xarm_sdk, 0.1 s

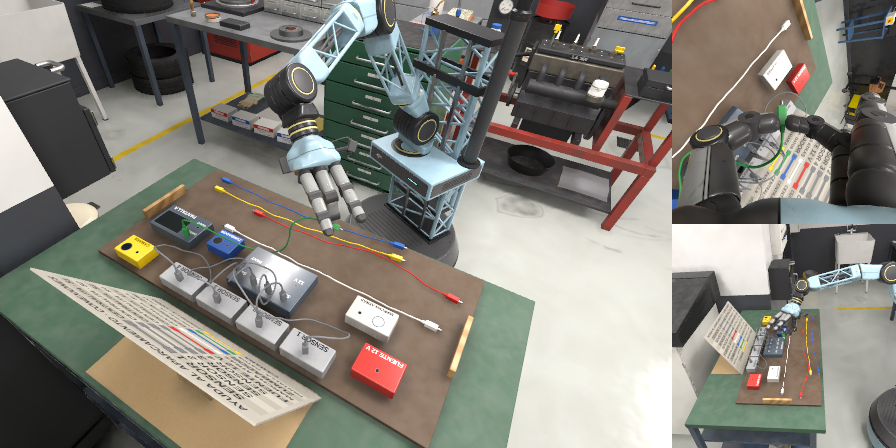R 763 449 199, 8 70 -71, 24 68 70, 5, tips 0 -17 158, 30 105 172, 0 11 160, -30 94 177. Base. Camera 1082 889 704, -44 -58 -68, -83 56 5
arm.set_servo_cartesian([763.2, 448.6, 198.9, 135.3, -6.5, 167.2])
arm.set_gripper_position(26)
arm.move_thumb(0.0, -16.7, 158.1)
arm.move_index(30.3, 104.7, 172.4)
arm.move_middle(0.0, 11.3, 159.6)
arm.move_ring(-30.3, 94.4, 176.6)
base.move(0.0, 0.0, 0.0)

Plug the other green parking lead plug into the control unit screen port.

arm.set_servo_cartesian([785.8, 429.5, 195.4, 135.1, 6.0, 176.1])
arm.set_gripper_position(0)
arm.move_thumb(0.0, -0.8, 147.1)
arm.move_index(30.3, 107.5, 170.5)
arm.move_middle(0.0, -11.3, 145.1)
arm.move_ring(-30.3, 94.1, 176.7)
base.move(-0.2, 0.0, 0.0)
